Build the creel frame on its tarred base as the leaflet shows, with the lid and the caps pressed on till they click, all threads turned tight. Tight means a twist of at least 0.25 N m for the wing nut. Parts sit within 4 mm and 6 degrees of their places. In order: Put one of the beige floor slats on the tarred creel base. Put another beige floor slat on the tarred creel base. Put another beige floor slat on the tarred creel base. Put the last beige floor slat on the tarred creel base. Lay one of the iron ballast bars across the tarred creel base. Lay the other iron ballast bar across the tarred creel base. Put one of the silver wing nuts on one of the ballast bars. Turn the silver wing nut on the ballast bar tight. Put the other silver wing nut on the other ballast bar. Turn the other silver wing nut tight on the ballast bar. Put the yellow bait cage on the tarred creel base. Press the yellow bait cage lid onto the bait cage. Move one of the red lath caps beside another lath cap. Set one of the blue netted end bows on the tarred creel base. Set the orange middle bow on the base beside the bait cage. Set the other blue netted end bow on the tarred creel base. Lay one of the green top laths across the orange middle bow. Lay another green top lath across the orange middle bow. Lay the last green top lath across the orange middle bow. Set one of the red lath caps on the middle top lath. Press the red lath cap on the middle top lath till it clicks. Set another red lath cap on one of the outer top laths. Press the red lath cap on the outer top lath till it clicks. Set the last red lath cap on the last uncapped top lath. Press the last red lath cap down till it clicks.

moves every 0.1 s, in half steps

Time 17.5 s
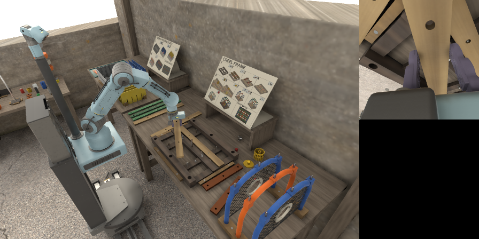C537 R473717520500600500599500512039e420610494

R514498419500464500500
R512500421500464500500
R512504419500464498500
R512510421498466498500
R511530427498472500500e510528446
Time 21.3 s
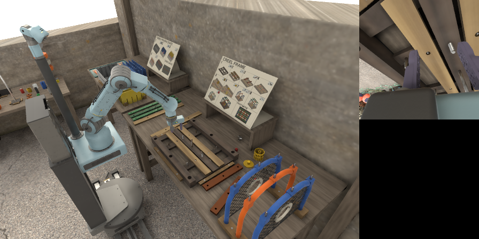C537 R470720514501600499597500525050e419610490

R475506585500538500500
R477506585502538500500
R475504585502538500500
R477504585500536500500
R475504585500538500500
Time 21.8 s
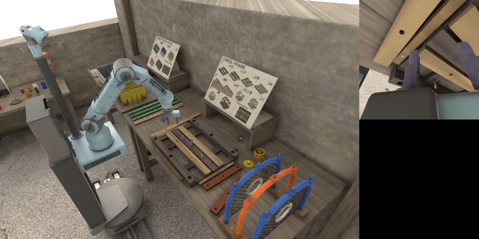C537 R463721537500600499599500489050e420608508

R475502585500540500500
R474500583500538500500
R475498587500538500500
R477498585500538500500
R474496583500538500500
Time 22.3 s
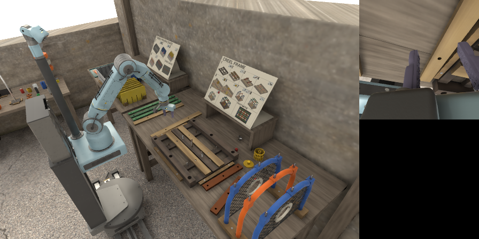C537 R457721561500600499589499454050e417608525

R475496585500538500500
R475496585502538500500
R474498583502536500500
R475498585500538500500
R475504587500538500500
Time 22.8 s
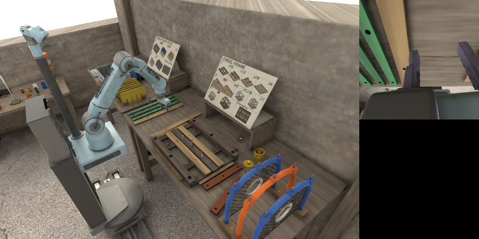C537 R450720584500600500566500425050e412610542

R478524578500530500500
R480542566500520500500
R488546540500510500500e514534536
R496538513e517524516
R502522500e511512504
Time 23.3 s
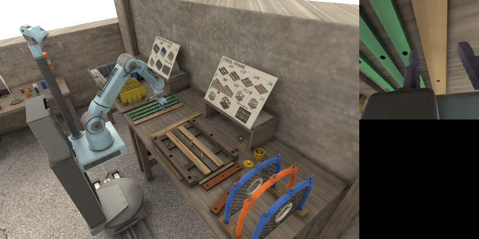C537 R446730598500600500553500415050e413618554

R500508500e502504502
hold
hold
R502512500500502502500
R502526500
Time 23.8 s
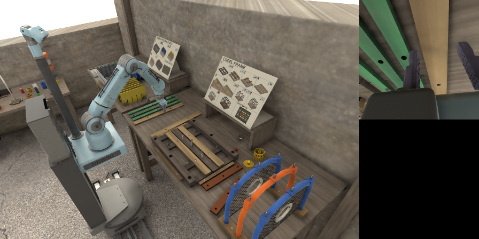C537 R446732598500600500552500415050e414619555

R502530502
R500524500
R502514498
R503506495
hold
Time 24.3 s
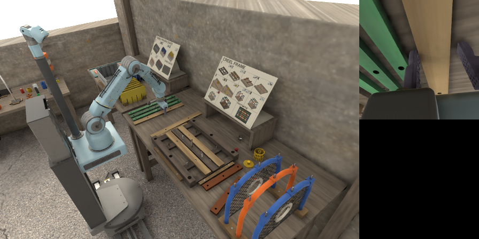C537 R447737598499600500552500415050e416623556

R502500498
R500500498500500500460
R500500500500500500460
R500500500500500500460
R500500500500500500460
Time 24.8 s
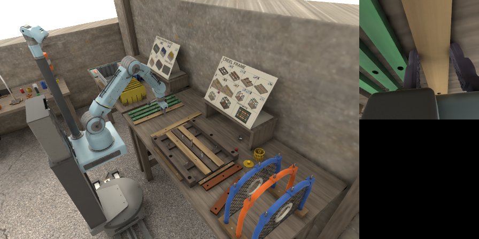C537 R447737597499600500552500415040e416623556

R500500500500500500490
R500500500500500500490
R500500500500500500490
hold
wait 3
R500482500
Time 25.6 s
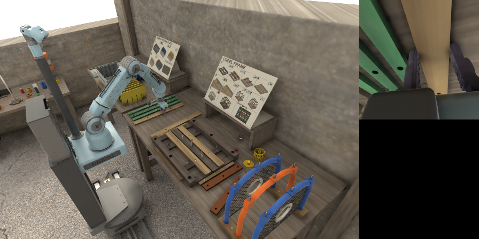C537 R447737597499600500552500415039e416623556

R502462498
R515442479500506500500
R534432460500512500500
R549442440500522500500
R560460428500532500500
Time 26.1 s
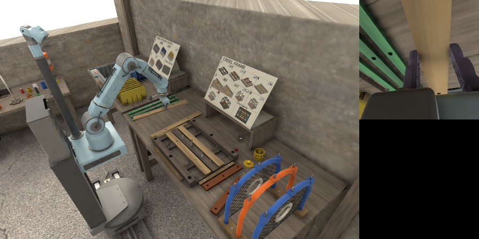C537 R455722587500600500540500409039e414614547

R567474421500536500500
R569480421500536500500
R569486421500538500500
R568488419500538500500
R567488421500536500500
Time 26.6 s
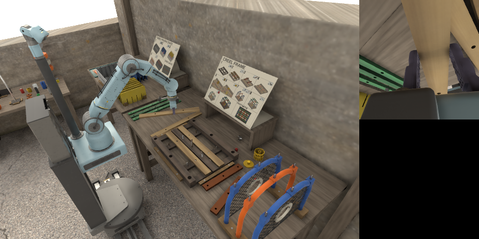C537 R472717567500600501509501400039e419613536

R567490421500538500500
R568490419498538500500
R567490421500538500500
R567490421500538500500
R568492417500538500500
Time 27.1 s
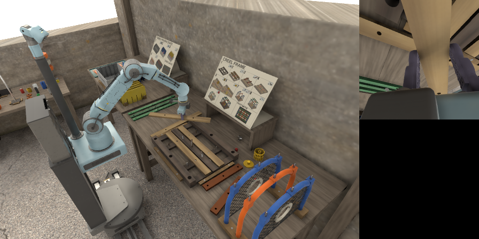C537 R490715545500600500473500404039e426617527

R567492421500536500500
R567492421500536500500
R567494421500536500500
R568494419500538500500
R568494417498538498500
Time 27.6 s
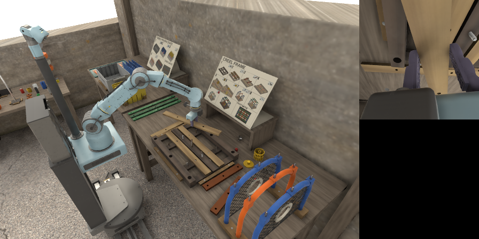C537 R509713522500600501441500420039e436626519

R567498421500536498500
R567502421500536500500
R568512419500536500500
R558530432500526500500
R546544444500516500500
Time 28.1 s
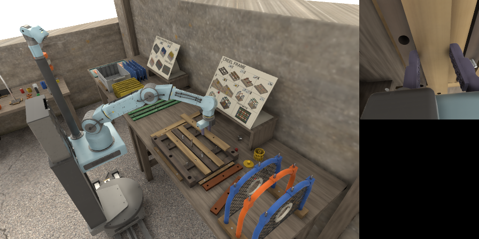C537 R527715501500600500418500443039e448646509

R527548467500508498500
R510538488
R500518502500500500500
hold
hold
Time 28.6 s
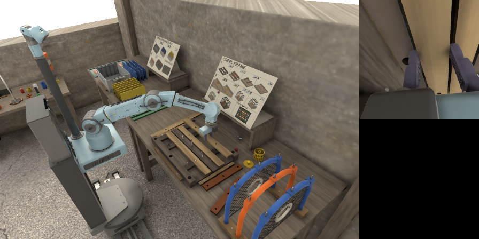C537 R530724497500600500416500446039e451655506

hold
R501506496500502500500
R503514493
R503518493
R502516498
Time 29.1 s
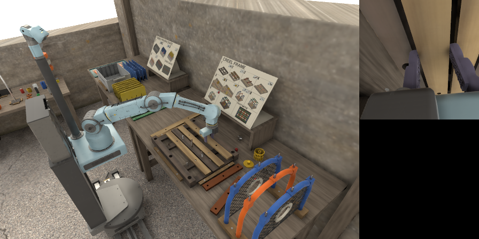C537 R531727496500600500416500447039e452657505

R500510500
hold
hold
R500500500500500500510
R500500500500500500508
hold
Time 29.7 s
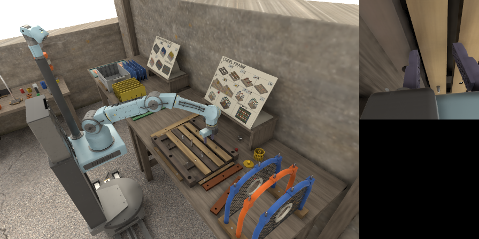C537 R531728496500600500416500446044e452657505

hold
hold
hold
R502500502
hold
hold
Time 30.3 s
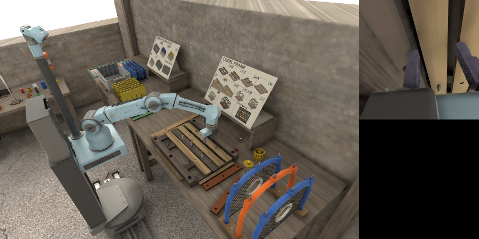C537 R531728496500600500416500446047e452658505

hold
R500482500
R498462502
R488444516500492500500
R479444534500480500503
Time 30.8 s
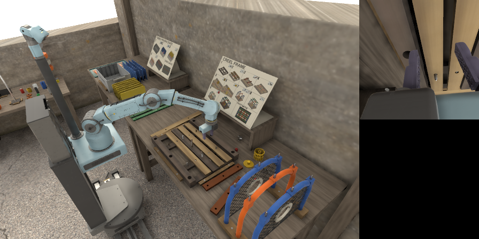C537 R530720497500600500417500444047e450653506

R473462547500472500500
R468488554500466500500e476446518
R466504554500462500500e478454517
R467508552500462500500
R466510556500462500500
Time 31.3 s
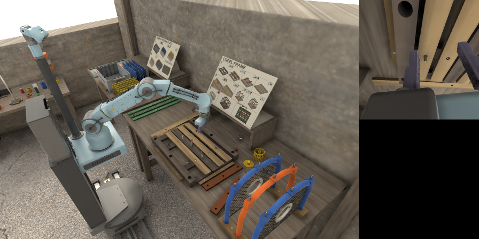C537 R521717513501600500442500419050e444639512

R468510554500464500500
R466508554500462500500
R466508554500462500500
R466506554500462500500
R468506554500464500500
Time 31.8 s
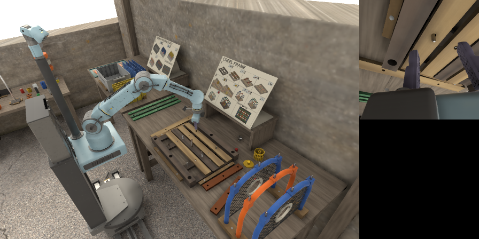C537 R511719528500600500474501403050e440632518

R468504554500464500500
R466502554500462500500
R466502554500462500500
R468500554500464500500
R466500556500464500500
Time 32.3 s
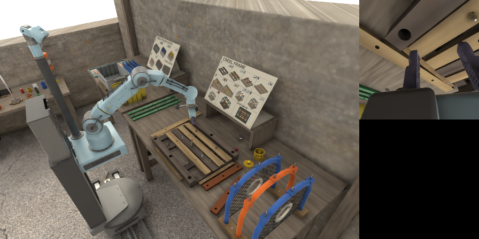C537 R502720543500600500510500400050e435627523

R466500556500462500500
R466498554500462500500
R466498554500462500500
R466502554498462500500
R467508552500464500500
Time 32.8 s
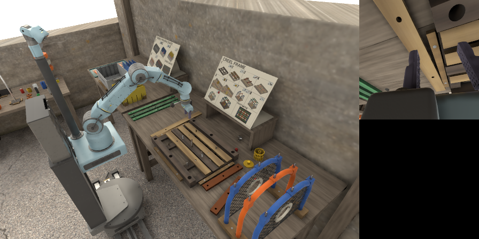C537 R493720558500600500545500411050e432624529

R469528549500468500500
R474546542500474500500
R486550526500486502500
R495540507
R500520500
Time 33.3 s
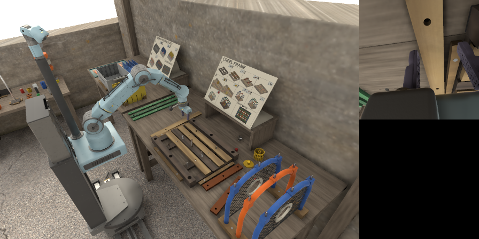C537 R488730565499600500558500419050e434628533

hold
hold
hold
R499514504500500498500
R497526507500498498500
R499530506
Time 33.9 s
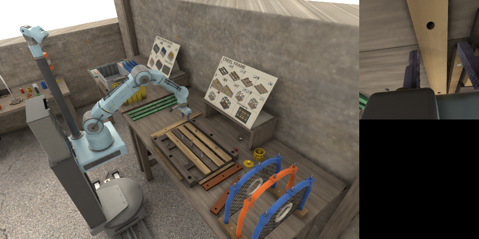C537 R488733566500600500559500419050e434630534

R500526500
R502516498
R503504495
R503500495
hold
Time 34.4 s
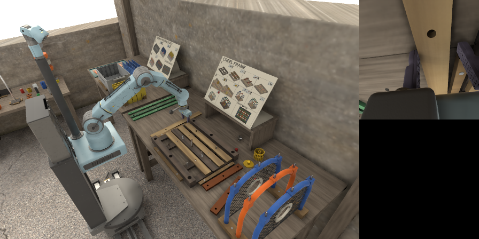C537 R489737566500600500559500419050e436632535

R500500500500500500460
R500500500500500500460
R500500500500500500460
R500500500500500500460
hold
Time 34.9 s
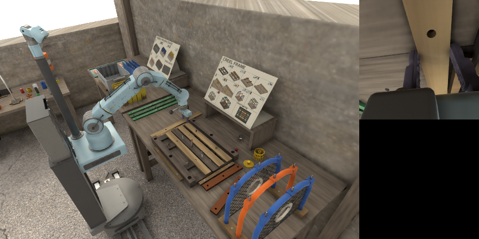C537 R489737566500600500559500419040e436632535

hold
hold
hold
R497500505
R493500509500500500510
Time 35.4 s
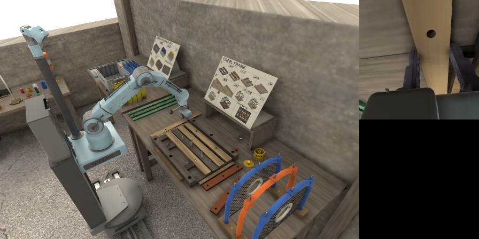C537 R488737566500600500559500419039e436632535

hold
R498500502
hold
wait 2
R498500502
hold
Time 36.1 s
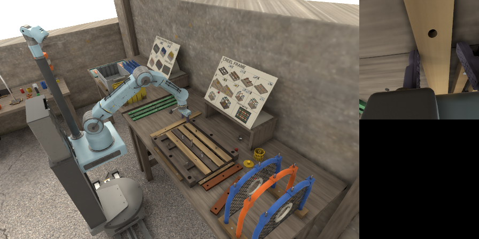C537 R488737567500600500559500419049e435632536

R500500500
hold
hold
R500484500e499492492
R498468500e492482489
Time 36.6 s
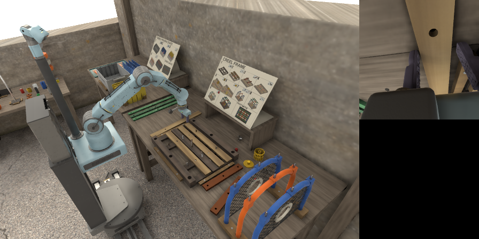C537 R487737567500600500559500419049e435631535

R493456493
R488456490
R491482491
R495514497
R500518500
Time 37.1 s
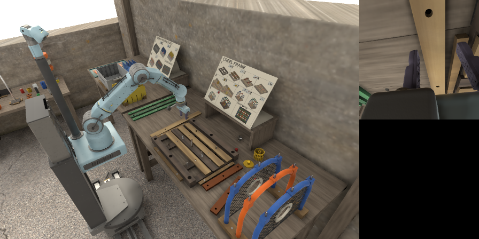C537 R486730565500600500559500419049e432626533

R500506500
hold
hold
R500514500
R498528502498502502500
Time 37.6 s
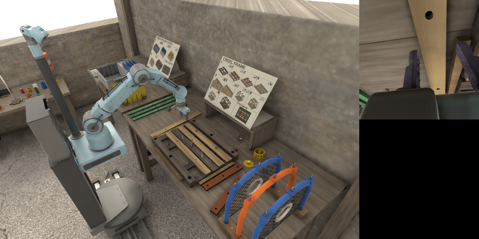C537 R486731565500600500559500419049e433627533

R498532502
R500526502500500500500
R502516498
R503506495
hold
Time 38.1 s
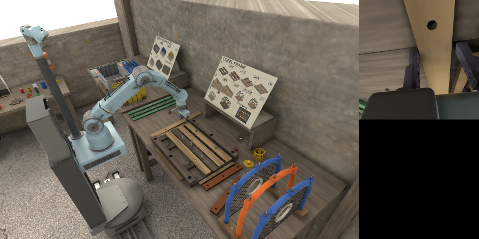C537 R486737566500600500558500419049e435631534

R501500496
R501500496500500500460
R501500496500500500460
R502500498500500500460
R500500500500500500490
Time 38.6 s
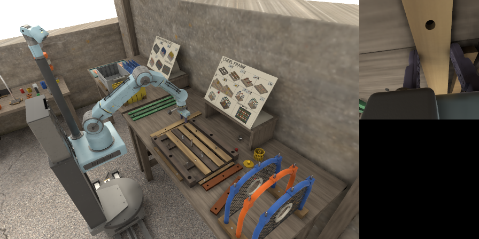C537 R486737565500600500559500419040e435631534

R500500500500500500490
R500500500500500500490
hold
hold
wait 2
R500482502
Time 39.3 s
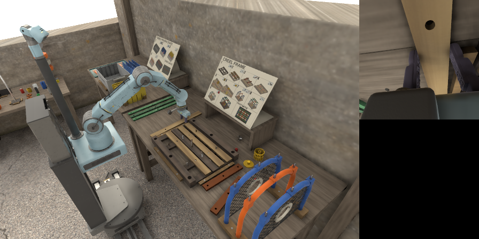C537 R486737565499600500559500419039e435631534

R500460498500498500500
R496436484500490500500
R491428469500480500500
R488442449500472500500
R488468433500462500500
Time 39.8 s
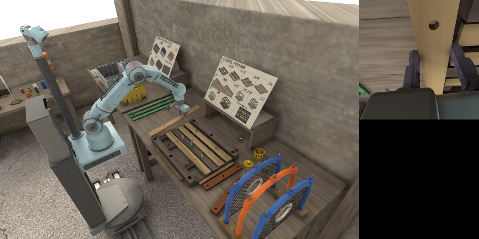C537 R483722558500600501568501427041e429621527

R488484421498452500490
R486490419498450500490
R483492418498450498490
R485494415498448498490
R484494420498448498490
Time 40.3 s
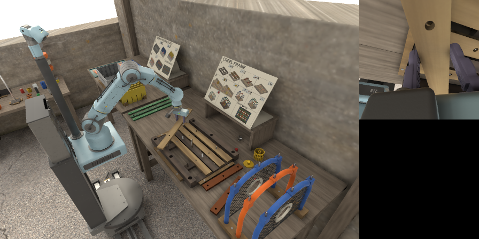C537 R479719536499600500591501459040e426614511

R483494426498454498490
R482492424500458500460
R484494424500460500500
R484492424500460500500
R482492424500462500500
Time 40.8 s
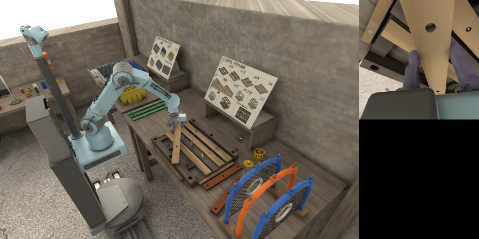C537 R474717516500600500600500497039e420610496

R483492426500464500500
R483490426500464500500
R483490426498464500500
R483490426498462500500
R483490428500464500500e471498444
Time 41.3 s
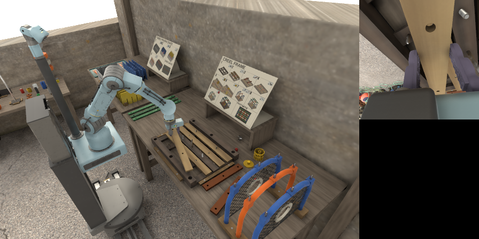C537 R469715495500600500594500533039e413607482

R483496426500464500500e473502443
R483516432500468500500e489510453
R488538445500474500500
R493546469500486500500
R498538490500496500500
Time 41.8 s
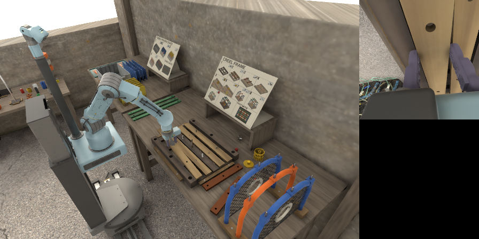C537 R466721482500600500585500553039e412610470

R500520500
hold
hold
R500502502500498500500
R500504502498498498500
R500504500496498499500
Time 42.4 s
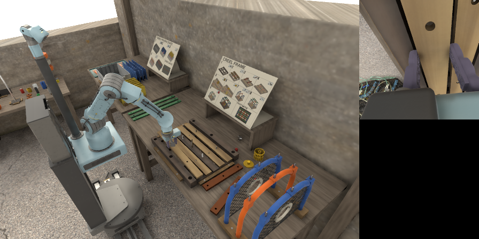C537 R466724482501600499584500554039e413611470

R498502500493498497500
R498506502
R500510502496498499500
R502514498
R500516500
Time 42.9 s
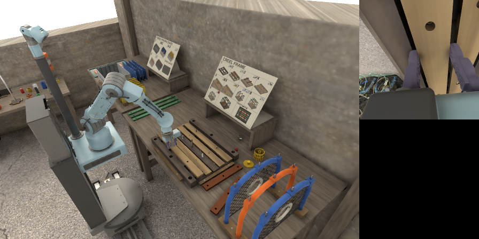C537 R465726482502600495583501556039e415612473

hold
hold
hold
R500502500500500500510
R500502500500500500508
